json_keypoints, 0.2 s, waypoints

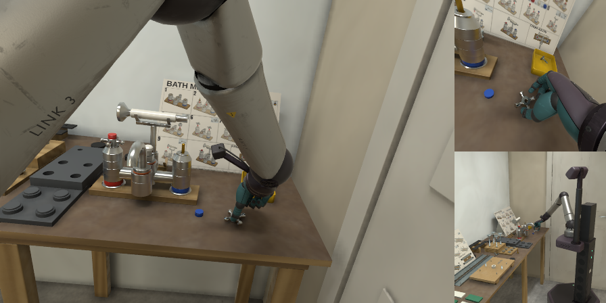R 605 -182 30, 4 26 -97, 100 0 4, 24, tips 15 19 125, 15 74 126, 6 44 74, -10 41 66, -21 39 59. Base. Camera 35 -284 407, 90 23 -36, 29 -95 12
{"arm": {"points": [600.6, -212.9, 145.6, 582.9, -181.9, 28.8, 627.4, -182.0, 30.6], "thumb": [14.8, 19.3, 124.5], "index": [14.8, 73.8, 125.5], "middle": [6.1, 43.7, 74.1], "ring": [-9.9, 40.7, 65.5], "little": [-21.5, 39.4, 59.3]}, "base": [0.0, 0.0, 0.000]}

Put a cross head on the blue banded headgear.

{"arm": {"points": [600.9, -211.9, 133.0, 585.1, -181.0, 16.3, 626.2, -181.1, 18.0], "thumb": [14.8, 21.2, 124.5], "index": [14.8, 70.1, 125.5], "middle": [6.1, 43.8, 74.2], "ring": [-9.9, 40.6, 65.1], "little": [-21.2, 39.4, 59.1]}}
